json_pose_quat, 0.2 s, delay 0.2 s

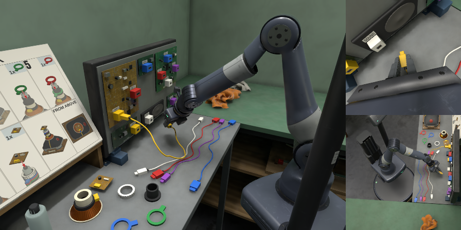R 505 310 75, 63 17 -76, 27 -96 0, 18. Camera -342 629 552, 84 -34 -44, -37 -93 0
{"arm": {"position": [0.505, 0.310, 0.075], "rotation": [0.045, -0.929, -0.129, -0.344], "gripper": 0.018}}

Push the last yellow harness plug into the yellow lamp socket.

{"arm": {"position": [0.459, 0.383, 0.087], "rotation": [0.096, -0.901, -0.261, -0.334], "gripper": 0.000}}
